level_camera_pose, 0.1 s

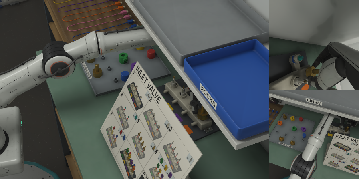R 210 1063 1040, -18 90 -39, 89 -3 -46, 16, tips 21 40 176, 21 90 178, 9 64 89, -15 61 79, -31 59 72. Base. Camera 1130, -2 68 74, 100 3 0
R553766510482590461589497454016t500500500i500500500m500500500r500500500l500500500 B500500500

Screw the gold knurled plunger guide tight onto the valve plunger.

R553766510483590459590497456016t500499500i500501500m500499501r501499500l501499500
